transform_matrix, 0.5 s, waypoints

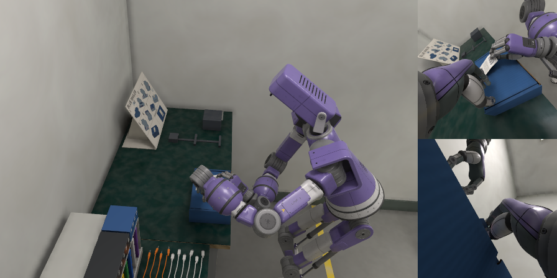R 487 -8 900, 81 -55 -20, 29 8 95, 0, tips 15 43 124, 20 54 125, 4 53 125, -12 47 121. L 541 125 925, 0 0 -100, -4 100 0, 31, tips 16 -24 124, 21 -70 126, 4 -70 125, -12 -71 122. Base. Camera 499 1317 2065, 2 -82 -58, -100 -6 4
right matrix: 0.509 0.287 0.811 0.487 0.830 0.084 -0.551 -0.008 -0.227 0.954 -0.196 0.900; gripper: 0.000; thumb: 0.015 0.043 0.124; index: 0.020 0.054 0.125; middle: 0.004 0.053 0.125; ring: -0.012 0.047 0.121
left matrix: -0.999 -0.041 0.002 0.541 -0.041 0.999 -0.004 0.125 -0.001 -0.004 -1.000 0.925; gripper: 0.031; thumb: 0.016 -0.024 0.124; index: 0.021 -0.070 0.126; middle: 0.004 -0.070 0.125; ring: -0.012 -0.071 0.122
base: 0.000 0.000 0.000

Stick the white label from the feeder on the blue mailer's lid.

right thumb: 0.015 0.054 0.119; index: 0.021 0.048 0.122; middle: 0.004 0.048 0.122
left matrix: -0.999 -0.042 0.002 0.543 -0.042 0.999 -0.004 0.093 -0.002 -0.004 -1.000 0.921; thumb: 0.015 -0.024 0.124; middle: 0.004 -0.069 0.124
